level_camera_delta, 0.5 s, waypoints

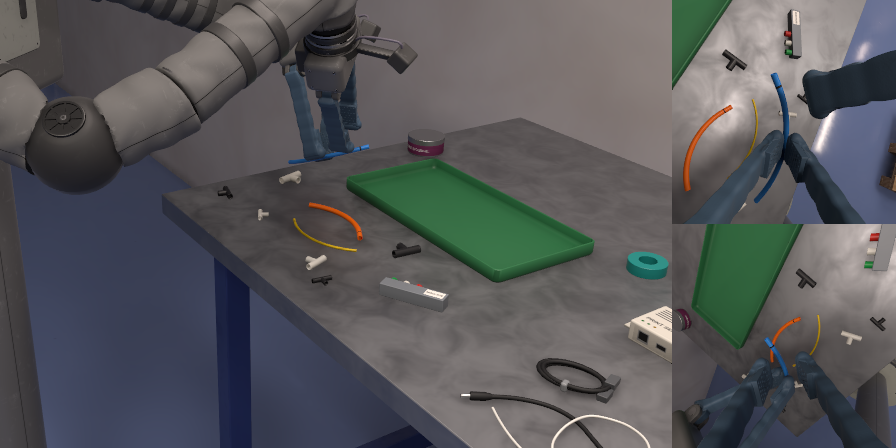R 22 409 1170, 12 88 45, -24 47 -85, 26. L -12 456 1219, 9 86 -50, -61 -35 -71, 3. Camera 1446, 1 42 91, 100 -3 0

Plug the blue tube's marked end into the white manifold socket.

R501503503500500500500 L500500499500500500497
